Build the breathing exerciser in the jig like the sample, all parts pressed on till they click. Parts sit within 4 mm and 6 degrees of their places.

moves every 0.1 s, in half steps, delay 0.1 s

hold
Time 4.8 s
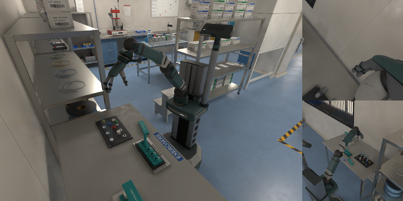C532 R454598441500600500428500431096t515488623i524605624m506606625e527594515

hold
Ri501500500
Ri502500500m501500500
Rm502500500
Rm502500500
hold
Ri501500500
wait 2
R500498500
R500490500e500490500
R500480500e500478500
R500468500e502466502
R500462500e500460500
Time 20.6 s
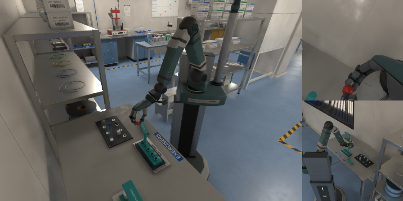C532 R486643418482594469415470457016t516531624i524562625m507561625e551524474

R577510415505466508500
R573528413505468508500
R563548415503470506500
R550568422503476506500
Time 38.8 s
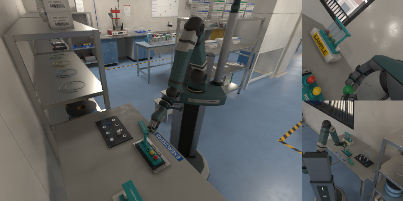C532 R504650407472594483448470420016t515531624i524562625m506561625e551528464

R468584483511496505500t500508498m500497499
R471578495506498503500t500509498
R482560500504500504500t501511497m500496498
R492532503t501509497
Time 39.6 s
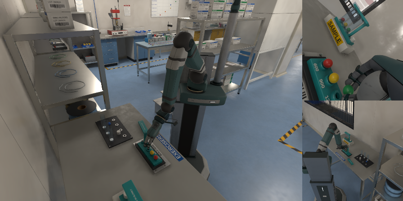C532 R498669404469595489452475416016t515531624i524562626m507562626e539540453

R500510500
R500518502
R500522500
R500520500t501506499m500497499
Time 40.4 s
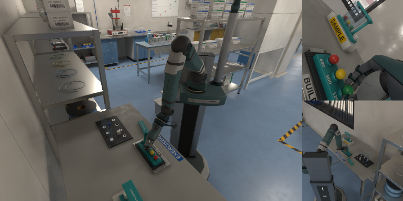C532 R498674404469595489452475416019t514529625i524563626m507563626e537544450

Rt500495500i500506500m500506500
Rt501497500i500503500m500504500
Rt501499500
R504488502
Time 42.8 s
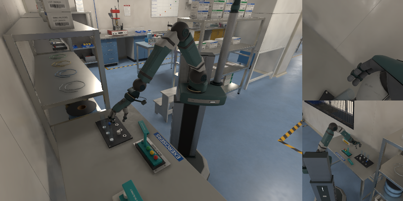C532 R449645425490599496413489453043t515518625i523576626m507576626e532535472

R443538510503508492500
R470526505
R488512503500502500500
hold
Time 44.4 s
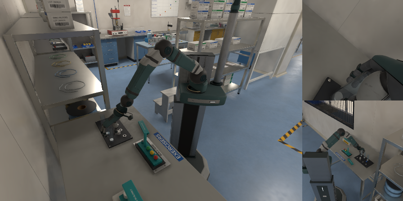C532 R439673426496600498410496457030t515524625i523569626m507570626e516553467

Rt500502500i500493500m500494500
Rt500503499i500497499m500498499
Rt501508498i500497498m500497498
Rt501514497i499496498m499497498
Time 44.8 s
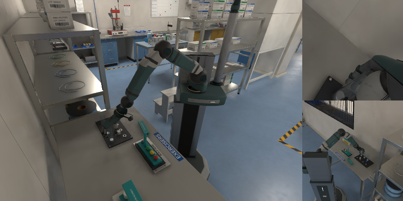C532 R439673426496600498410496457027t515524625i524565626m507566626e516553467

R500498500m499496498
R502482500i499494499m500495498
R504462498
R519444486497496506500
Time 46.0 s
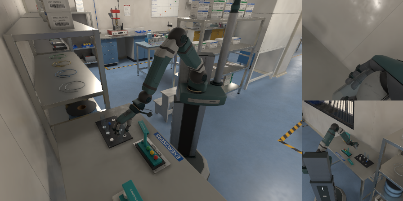C532 R464651405477596483424471442025t515526625i524565626m507566625e537535464

R597494445509480489500
R596502461514482482500
R592510480518484480500
R581522507520490480500
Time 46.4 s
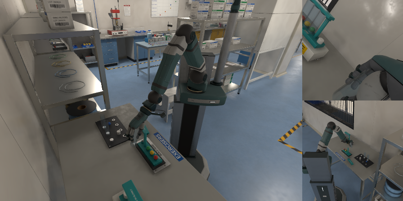C532 R484650396487598488431482430025t515526625i524565626m507566625e545532462

R565530527516494484500
R544538535509500489500t502511497i499493498
R526536531504502496500
R510524517
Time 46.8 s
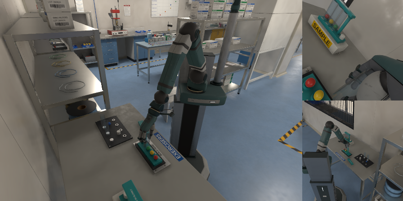C532 R496657402497600496432495427025t515526625i524565626m507566625e546531462

R503508506
R500500500
hold
R500502500
R500512500
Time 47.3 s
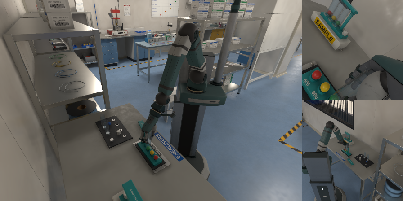C532 R497659404497600497432496427025t515526624i524565626m507566625e546532461

R500524500
R500528498
R500530498
R500528500
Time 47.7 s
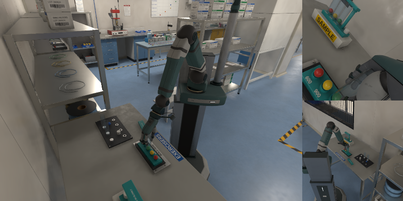C532 R497664403497600497432496427025t515526624i524565626m507566625e543535458

R500524502
R500514500
hold
hold
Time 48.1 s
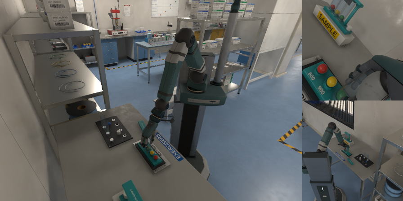C532 R497668404497600497432496427025t515526624i524565626m507566625e541537456

R500510500
R498520500
R500526502
R500534502
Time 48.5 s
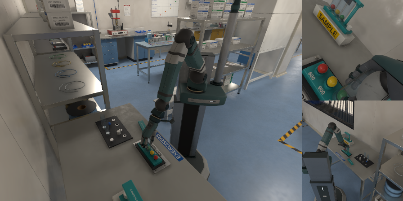C532 R497669403497600496432495427025t515525624i524565625m507565625e540538455

R500538500t502512498m500497500
R500538502t501512498m499495499
hold
hold
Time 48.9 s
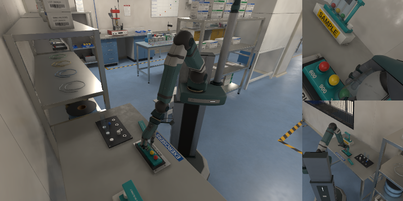C532 R497671403496600495432493427025t515524624i524564625m506565625e539540454

R500518502
R500504504t501510498i499497499m500497499
R500502502t500503500i500499500m500499500
R500502502t500498500i500501500m500501500
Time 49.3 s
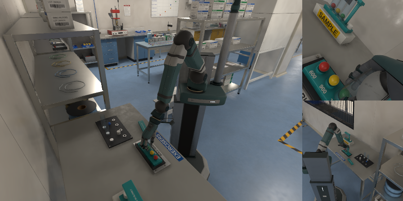C532 R497671403496600496432495427025t515525624i524565625m506565625e540539455

R500500502t500496500i500502500m500503500
R500496502t500495500i500504500m500504500
R500476502t500492500i500511500m500510500
R500452500t500496500m500508500
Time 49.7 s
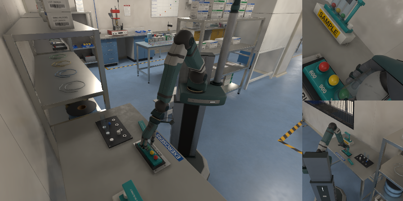C532 R497670404497600497432496427033t515520625i524568625m506569625e541537456

R500432500t500499500i500506500
R500424500
R500420500
R498420502
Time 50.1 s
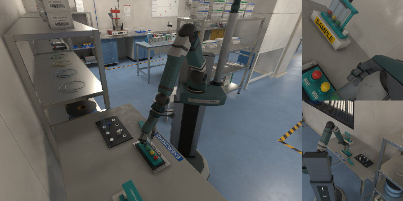C532 R497656404497600497432495427043t515518625i524576626m506576625e549529465

R489428509496504502500
R478440517491506509500
R463458528485510514500
R448472538482514518500m501500500
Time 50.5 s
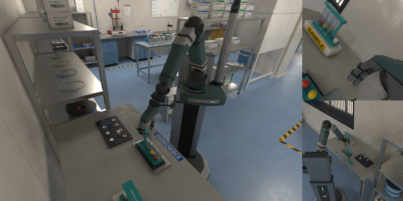C532 R494641406492599492430489430043t515518625i524576626m506576625e555524473

R437484545480516522500
R429494548483518524500
R419504551486520520500
R411510554489522513500
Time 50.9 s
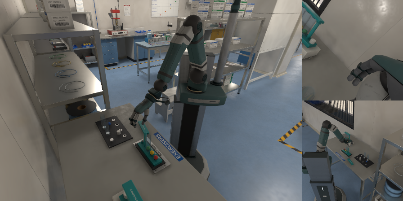C532 R480638414476595481425470441043t515518625i524576626m507576625e550525475

R407516554495520509500
R405518553500520502500
R405518553504518496500
R405518551507518489500
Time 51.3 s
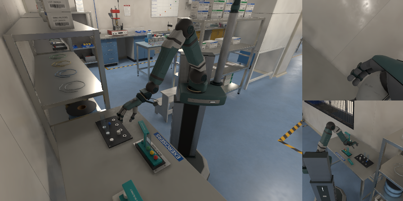C532 R460641425470594482418465454043t515518625i524576626m507576625e539529475

R407520549510516481500
R409522546513516474500
R412522544513514472500
R418524541511512473500
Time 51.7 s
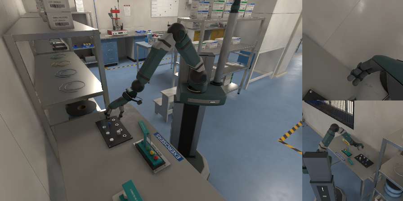C532 R442646434483598493409482462043t515518625i524576626m507576625e529536476

R435528533508510479500
R456528525505506489500
R477518515
R493506507502500500500
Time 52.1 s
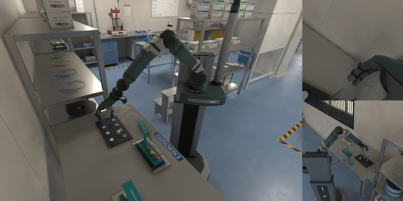C532 R430652440496600499406496467043t515518625i524576626m507576625e521543476

R500500502500500500500
hold
R500502500
R500518500
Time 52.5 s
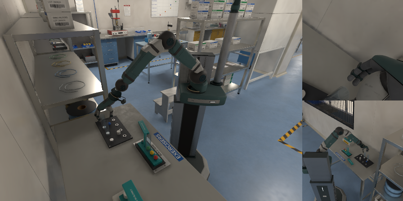C532 R430652441496600499406496467043t515518625i524576626m507576625e521543476

R502536500
R500552500
R500558498
R500560500
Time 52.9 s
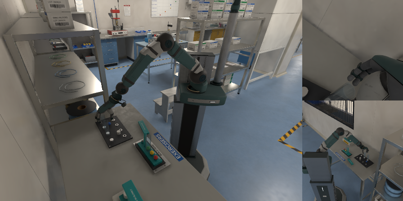C532 R430660441496600499406496467043t515518625i524576626m507576625e517548475

R502558500t500506500i500495500m500495500
R500548500
R500536500t500506500i500494500m500495500
R500520500t500505500i500494500m500495500
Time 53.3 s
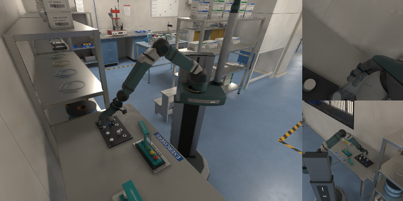C532 R430671441496600499406496467034t515523625i524572626m507572625e512554473

R500510500t500505500i500494500m500495500
R500502500t500505500i500494500m500495500
Rt500501500i500499500m499500500
Rt501506498i499498499m499499499
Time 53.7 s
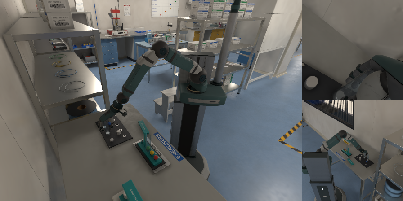C532 R430673441496600499406495467027t515525625i524567626m507567626e512555473

Rt501510497i499496498m500497498
R500498500t501512497i499494498m500495498
R500482500t501510498
R504462498
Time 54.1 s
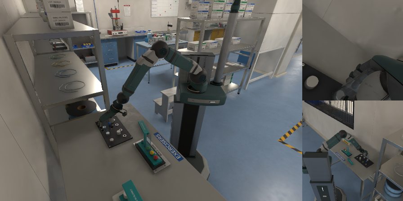C532 R430673441496600499406496467025t515527624i524567625m506567625e512554474

R516444484497498506500
R529434469495494513500m500496499
R545434453492488521500
R558438441491486525500
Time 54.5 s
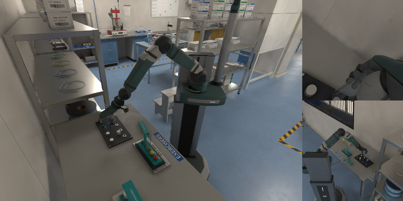C532 R434661436489599496407489464025t515527624i524567625m506567625e520544473

R567444434487484528500
R571448432487484526500
R573454430490482519500
R573460428493482513500
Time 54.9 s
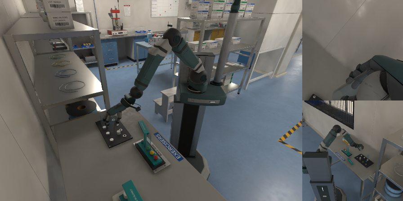C532 R447649423472595485416468456025t515527624i524567625m506567625e531536470

R574464425496480504500
R576468425498480500500
R580472427500480498500
R583478430504480496500
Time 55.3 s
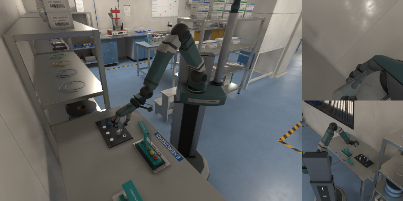C532 R462642408471593479424464445025t515527624i524567625m506567625e541531468

R585484432509478489500
R587490434514480482500
R588500442518480478500
R587510452522482477500
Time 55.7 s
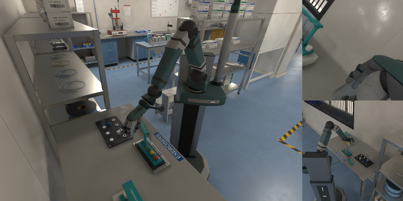C532 R480639395482597483431475432025t515527624i524567625m506567625e549528466

R583528469522484479500t500510498
R575542488518486484500
R561558509511492491500
R547568525
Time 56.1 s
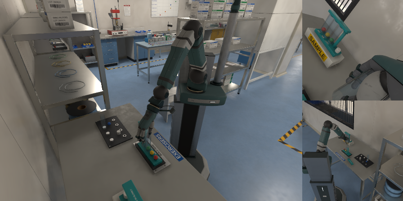C532 R497646391496600496437494422025t515527624i524567625m506567625e551529462

R529566527502500498500
R514554519
R505532508
hold
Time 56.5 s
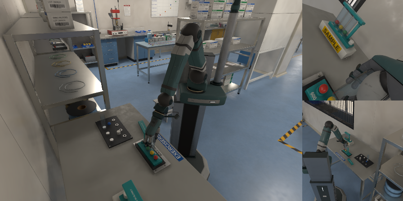C532 R502659396497600497437496422025t515527624i524567625m506567625e548532458

R500500500
hold
R500502500
R500512502
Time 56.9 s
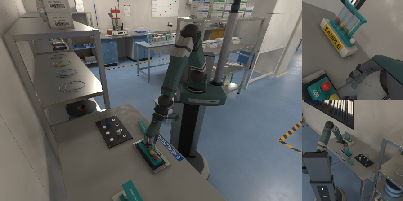C532 R502659396497600497437496422025t515527624i524567625m506567625e548533458

R500522502
R500528502
R498530500
R500528500
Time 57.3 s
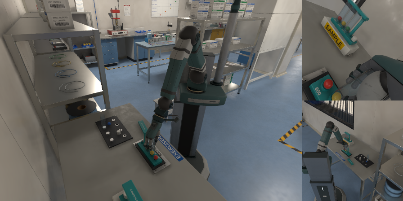C532 R502664396497600497437496422025t515527624i524567625m506567625e545536455

R500524500
R500516502
hold
hold
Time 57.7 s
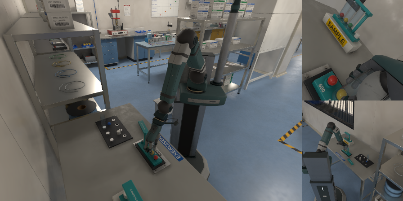C532 R502668396497600497437496422025t515527624i524567625m506567625e544538453

hold
R500510500
R500520500
R500526500
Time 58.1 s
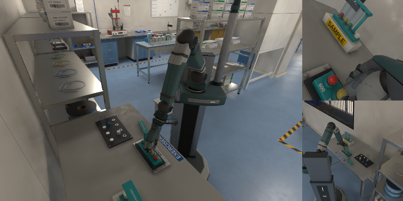C532 R502669396497600497437495422025t515527624i524567625m506567625e543538452

R500534500
R500536500
R502536502
R500536502
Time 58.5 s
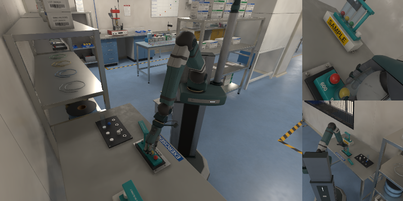C532 R502671396496600496437494422025t514527624i524566625m506567624e542540451

hold
R500534502504500498500
hold
R500532502
R500518502
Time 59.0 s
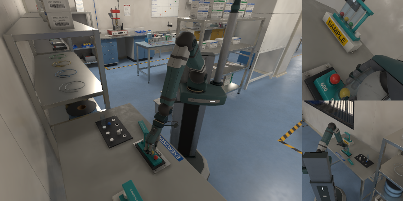C532 R502671396496600495437493423025t514526624i524566625m506566624e542540451

R500504502t502508498i499497499
R500502502t501503500i500499500m500499500
R500502502t500499500i500501500m500501500
R500500502t500496500i500503500m500503500
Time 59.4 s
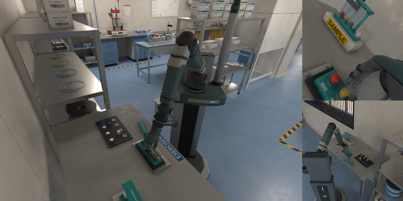C532 R502671396497600496437495422027t514526625i524567625m506568625e542540451

R500496500t500495500i500504500m500505500
R500474500t501492500i500508500m500508500
R500448500t501494500m500506500
R500428502t501497500i500504500
